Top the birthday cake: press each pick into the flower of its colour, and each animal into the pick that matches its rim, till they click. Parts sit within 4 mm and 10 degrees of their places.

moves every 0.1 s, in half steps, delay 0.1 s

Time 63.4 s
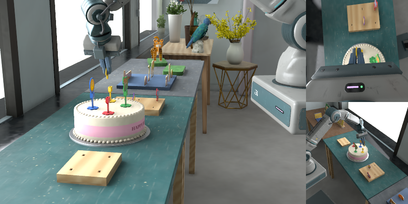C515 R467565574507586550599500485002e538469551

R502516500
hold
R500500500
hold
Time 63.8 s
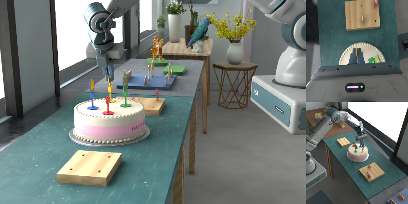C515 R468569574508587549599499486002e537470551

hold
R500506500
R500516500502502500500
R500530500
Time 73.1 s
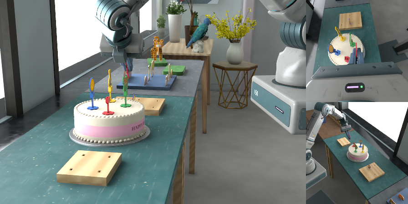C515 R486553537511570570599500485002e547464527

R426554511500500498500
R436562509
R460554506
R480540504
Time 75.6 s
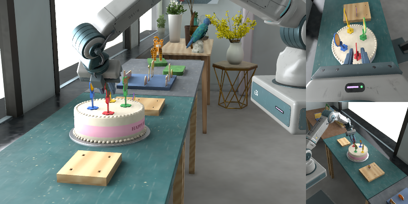C515 R470571539511571570599499485022e534483525

hold
R502478496
R502454490500500500538
R508428482
R516418480
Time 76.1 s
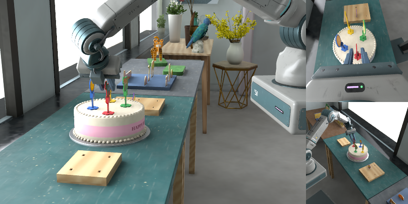C515 R471565538511571570599499485043e536479525

R528416480
R538426484
R538444490
R530464496
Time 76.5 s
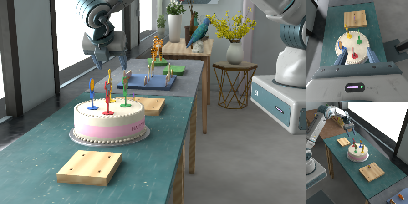C515 R477549534511571570599499486060e544468526

R516484498
hold
hold
hold
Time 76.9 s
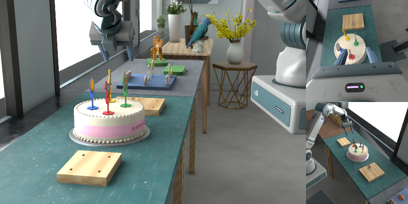C515 R480545533511571570599499486060e545466526

hold
hold
hold
hold
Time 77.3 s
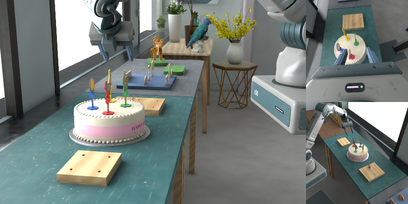C515 R479545534511571570599499485060e545466526

hold
hold
hold
hold
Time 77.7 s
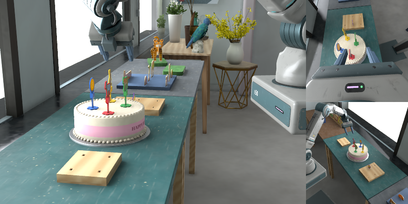C515 R479545534511571570599499485060e545466526

done
